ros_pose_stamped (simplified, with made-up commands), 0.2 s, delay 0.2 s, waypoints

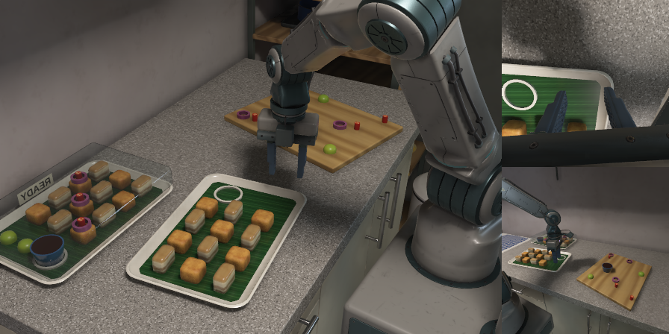R 399 24 76, 0 0 -100, -93 -36 0, 46. Camera -81 850 682, 48 -70 -53, -82 -57 0
pose: {position: {x: 0.3990, y: 0.0242, z: 0.0758}, orientation: {x: 0.825, y: -0.566, z: 0.000, w: 0.001}}
gripper: {position: 0.0458}

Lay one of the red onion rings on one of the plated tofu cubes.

pose: {position: {x: 0.4086, y: -0.0783, z: 0.0758}, orientation: {x: 0.881, y: -0.474, z: -0.001, w: 0.003}}
